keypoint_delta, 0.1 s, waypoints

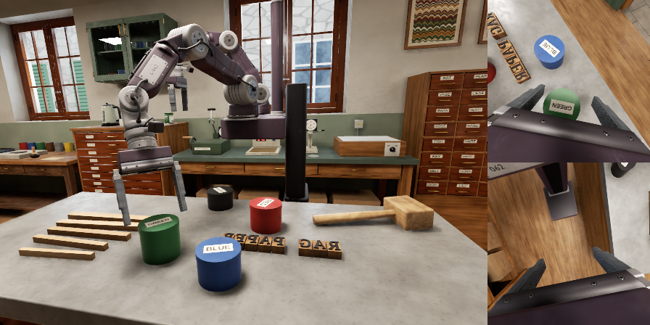R -308 -6 1225, 0 100 0, -21 0 -98, 110. L -201 221 515, 22 91 -34, -83 -1 -56, 110. Camera 339, -1 21 98, 100 3 0

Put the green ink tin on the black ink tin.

R501500500500500500500500500 L503500508502501501500500504
